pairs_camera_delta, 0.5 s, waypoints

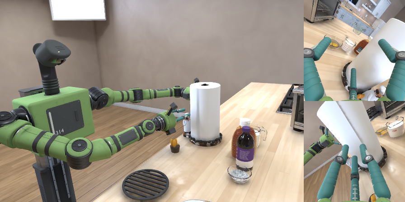R 156 63 1036, 79 -23 57, 60 17 -78, 29. L 324 -25 1261, 68 16 -72, -42 -71 -56, 102. Camera 545, -7 -96 -28

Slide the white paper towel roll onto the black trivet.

R: position x=+3 y=-1 z=+2 rotation rx=+0.0 ry=-0.1 rz=+0.1 | L: position x=+26 y=+10 z=-25
